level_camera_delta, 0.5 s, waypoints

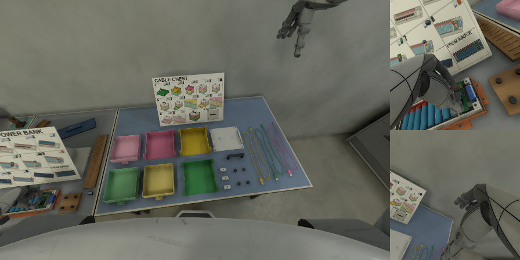R 301 230 501, 0 100 0, 1 0 100, 104, tips 9 -10 133, 25 112 135, 6 113 135, -11 113 131. L -709 735 123, 9 100 4, 21 2 -98, 0, tips 18 -40 123, 19 -61 125, 7 -47 71, -11 -45 64. Base. Camera 785, 0 82 57, 100 0 0

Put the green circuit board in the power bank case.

R499500500500500500500t500500500m500500500 L499519502499496487500t500496498i501504498m500500501r500501501 B500500500
